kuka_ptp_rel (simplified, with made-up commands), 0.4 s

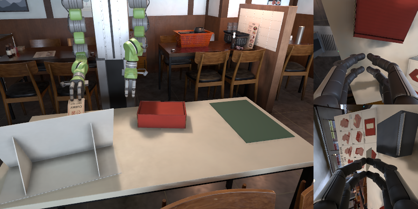R joints -10 -23 25 88 161 25 7, 595 -123 167, 93 9 -34, -34 -4 -94, 0, tips 19 -4 146, 18 7 146, -18 6 146, -18 -5 146. L joints -6 -23 58 71 144 120 -34, 474 133 133, 13 -10 -99, 99 1 13, 3, tips 19 10 147, 18 -9 146, -18 -10 146, -18 10 146. Torso joints 824. Base. Camera 1617 200 622, -90 6 -44, 7 100 -1

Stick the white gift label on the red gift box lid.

R: PTP_REL {A1 0.07, A2 0.08, A3 -0.01, A4 -0.11, A5 0.19, A6 -0.03, A7 -0.15}
R: GRIP(0.3)
R: SET_thumb({thumb_x 0.0, thumb_y 0.7, thumb_z -1.2})
R: SET_index({index_x 0.0, index_y -0.5, index_z -1.0})
L: PTP_REL {A1 -0.06, A2 0.14, A3 -0.05, A4 -0.12, A5 -0.02, A6 -0.01, A7 0.06}
L: GRIP(2.7)
SET_base({forward 6.1, left 104.9, turn_left -3.17})
